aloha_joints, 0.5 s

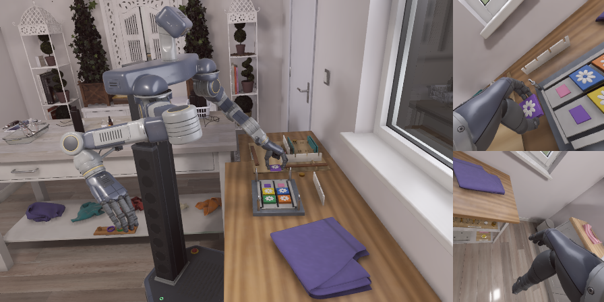R joints 45 95 97 111 -68 -110 -138, 140 -526 254, 0 0 -100, 96 -27 0, 96, tips 15 -12 123, 21 106 124, 4 106 125, -13 107 122, -28 104 102. L joints 79 49 -119 117 5 -77 77, 406 230 86, 1 0 -100, -93 -37 -1, 47, tips 15 -15 124, 24 -77 125, 6 -77 125, -10 -43 56, -22 -42 51. Torso joints 635. Base. Camera 716 -1077 755, -36 84 -40, 93 37 -5
[1.373, 0.855, -2.079, 2.041, 0.085, -1.349, 1.340, 0.49, 0.015, -0.015, 0.124, 0.024, -0.077, 0.125, 0.006, -0.077, 0.125, -0.010, -0.043, 0.056, -0.022, -0.042, 0.051, 0.792, 1.662, 1.689, 1.941, -1.194, -1.928, -2.408, 1.00, 0.015, -0.012, 0.123, 0.021, 0.106, 0.124, 0.004, 0.106, 0.125, -0.013, 0.107, 0.122, -0.028, 0.104, 0.102, 0.635, 0.000, 0.000, 0.000]

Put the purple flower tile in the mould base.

[1.084, 0.646, -2.043, 1.982, -0.081, -1.528, 1.422, 0.34, 0.016, -0.031, 0.121, 0.023, -0.069, 0.124, 0.006, -0.069, 0.123, -0.010, -0.043, 0.056, -0.022, -0.042, 0.051, 0.793, 1.663, 1.687, 1.942, -1.196, -1.930, -2.408, 1.00, 0.015, -0.012, 0.123, 0.021, 0.106, 0.124, 0.004, 0.106, 0.125, -0.013, 0.107, 0.122, -0.028, 0.104, 0.102, 0.634, 0.000, 0.000, 0.000]
